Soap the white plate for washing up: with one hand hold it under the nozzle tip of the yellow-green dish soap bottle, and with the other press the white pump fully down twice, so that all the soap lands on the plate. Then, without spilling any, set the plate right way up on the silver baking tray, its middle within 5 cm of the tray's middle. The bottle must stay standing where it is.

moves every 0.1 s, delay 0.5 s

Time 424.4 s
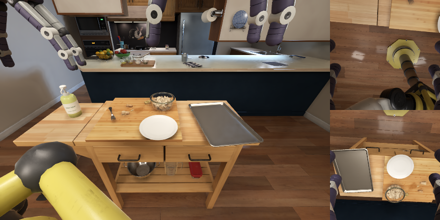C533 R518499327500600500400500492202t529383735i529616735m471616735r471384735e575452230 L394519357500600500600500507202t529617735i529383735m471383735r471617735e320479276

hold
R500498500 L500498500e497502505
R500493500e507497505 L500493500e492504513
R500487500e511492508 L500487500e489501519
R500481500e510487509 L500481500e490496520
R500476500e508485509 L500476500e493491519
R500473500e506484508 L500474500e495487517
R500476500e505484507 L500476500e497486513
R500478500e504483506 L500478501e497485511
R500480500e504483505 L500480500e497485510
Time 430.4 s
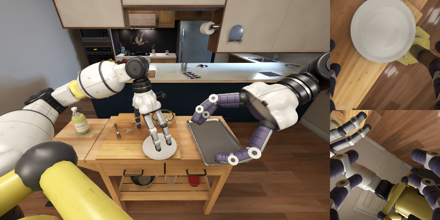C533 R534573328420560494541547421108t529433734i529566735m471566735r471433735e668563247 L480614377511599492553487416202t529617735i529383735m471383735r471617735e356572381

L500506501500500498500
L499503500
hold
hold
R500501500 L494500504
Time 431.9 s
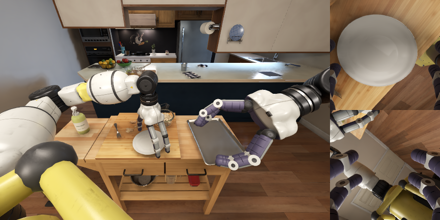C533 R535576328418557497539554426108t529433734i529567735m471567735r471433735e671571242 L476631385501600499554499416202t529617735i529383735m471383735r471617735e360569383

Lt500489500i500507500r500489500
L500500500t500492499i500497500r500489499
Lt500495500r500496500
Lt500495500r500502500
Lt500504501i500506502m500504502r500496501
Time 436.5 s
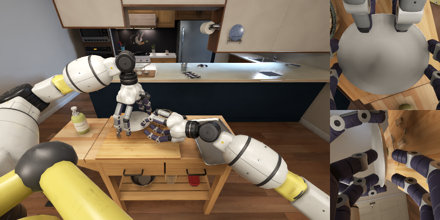C533 R471613392414526543523597488028t529473735i529527735m471527735r471473735e626613273 L451612401500600500455500411177t530597737i529395736m471390736r471601734e343564373

hold
Rt500505500i500495500m500495500r500505500
Rt500505500i500495500m500495500r500505500
Rt500505500i500495500m500495500r500505500
Rt500505500i500495500m500495500r500505500 Li501537505m501537507r501456503
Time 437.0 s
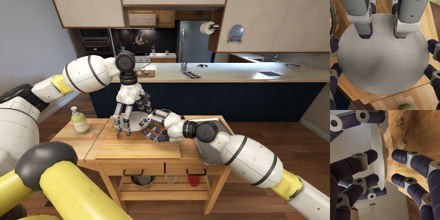C533 R469614393414526544523597488028t529473734i529527735m471527735r471473735e624613274 L451612401500600500455500411177t530597737i529395736m471390736r471601734e342564373

Rt500505500i500495500m500495500r500505500 Li501537505m501537507r501456503
Rt500505500i500495500m500495500r500505500 Li501536505m501537507r501456503
Rt500505500i500495500m500495500r500505500 Li501536505m501537507r501456503
Rt500501500i500499500m500499500r500505500 Li501536505m501537507r501456503
Rt500506497i500490496m500490496r500509496 Li501536505m501537507r501456503
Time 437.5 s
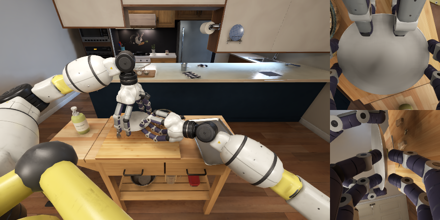C533 R469614393414526544523597488009t529483734i529518735m471518735r471482735e624613274 L451612401500600500455500411177t530597737i529395736m471390736r471601734e342564373

Rt500520490i500470485m500470485r500528486 Li501536505m501537507r501456503
Rt500532482i500453472m500453472r500545473 Li501536505m501537507r501456503
Rt500536479i500449467m500448467r500550468 Li501536505m501537507r501456503
Ri500450468m500449468r500549468 Li501536505m501537507r501456503
Rm500450468 L500500500i501536505m501537507r501456503
Li501536505m501537507r501456503
Li501536505m502537507r501456503
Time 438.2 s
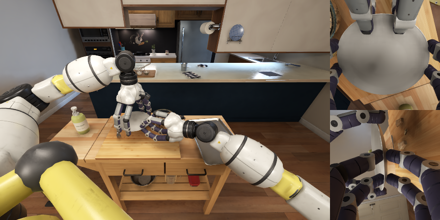C533 R469614393414526544523597488000t529489734i529512734m471512734r471489734e624613274 L452612401500600500455500411177t530597737i529395736m471390736r471601734e343564373

Li502536505m502537507r501456503
Li502536505m502537507r501456503
Li502536505m502537507r502456503
R501499499 Li502536505m502537507r502456503
Li502536505m502537507r502455503
Li502536505m502537507r502455503
Li502536505m502537507r502455503
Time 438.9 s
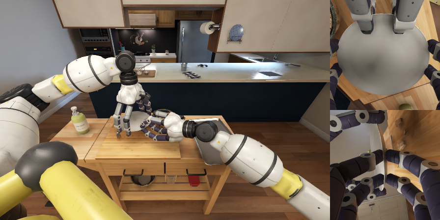C533 R469614393414527544524596488000t529489734i529512734m471512734r471489734e624612274 L452612401500600500455500411177t530597737i529395736m471390736r471601734e343564373

Li502536505m502537507r502455503
Li502536505m502537507r502455503
L500499500i502536505m502537507r502455503
Li502536505m502537507r502455503
Lt498484501i502536505m502537507r502455503
Li502536505m502537507r502455503
L500500500t499490502i501522505m501522506r501473504
Lt500498501i500504501m500504501r500495501
Lt501501501i500498500m500498500r500502500
Lt500503500i500497500r500503500
Lt500510500i500494500m500499500r500510500
Lt500515498i500492499m500498499r500515500
Lt500513498m500497499r500510500
Lr500502501
R500499500
hold
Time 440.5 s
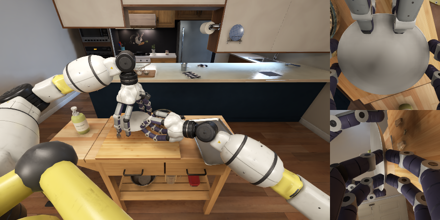C533 R470614393414527544524596488000t529489733i529512734m471512734r471489734e625612274 L452611401500600500455500411188t530604737i529390736m471387736r471608734e343564373

L500499500m500499500
L499497500
L499492500
L498484501
R499499499 L494478502501499498500
R496499499 L485475503501497495500
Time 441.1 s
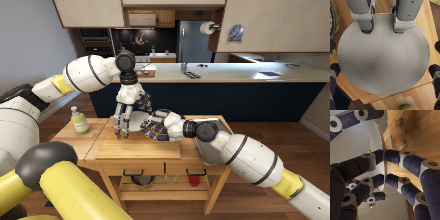C533 R470614393414527544523596488000t529490733i529512734m471512734r471489734e625612274 L452611401500600500455500411202t530617735i529384735m471384735r471617735e343564373

R489499497 L473475505502494492500
R482499496501500501500 L461478509503491489500
R478499495 L453482510503490486500
R475499495 L451485510502490485500
R474499494 L450486511502490484500
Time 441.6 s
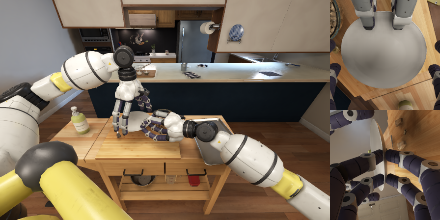C533 R469614393414526544523596488000t529490733i529512734m471512734r471489734e624612274 L450604402502600501456502410202t530617735i529384735m471383735r471617735e340562371

R473500494501500502500 L450486511502489484500
R471498493 L448486511502489484500
R470499493 L446485512501489483500
R467499493 L442486516500489481500e468500434
R466500493501500502500 L440488519500489481500e475505441
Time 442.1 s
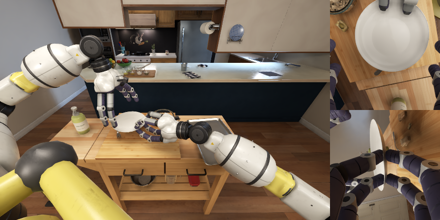C533 R459614391414526544523597488000t529490733i529512734m471512734r471489734e619611278 L429593407524597507473514405202t530617735i529384735m471383735r471617735e313561345

R465500493 L440490524500489482500
R466500493 L441491527499490483500
R466500492 L442493530499491484500
R466500493501500502500 L442495532499491485500e496508487
R465499492 L443495531498491485500e499508497
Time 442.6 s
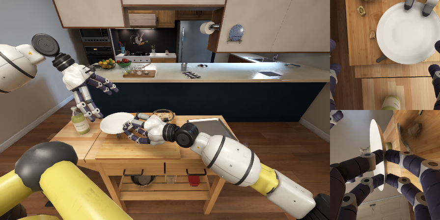C533 R445614388414525544522597489000t529490733i529512734m471512734r471489734e611611282 L405586413548587514495519402202t530617735i529384735m471383735r471617735e296560317

R465499492 L445495530497492486500e501506504
R465499492501500502500 L448497530497493486500e502505508
R467499493 L454501527498493488500e503504510
R470500494501501502500 L466506520499494491500
R475500494 L478509513499496495500
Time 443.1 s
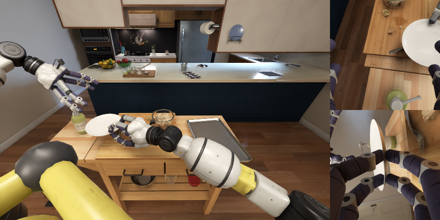C533 R426614384413523544521597489000t529490733i529512734m471512734r471489734e597615285 L374580428570568521516514402202t530617735i529384735m471383735r471617735e291563302

R482499495 L490508507
R490499497 L498508503
L503504501500499501500
R500499499
hold
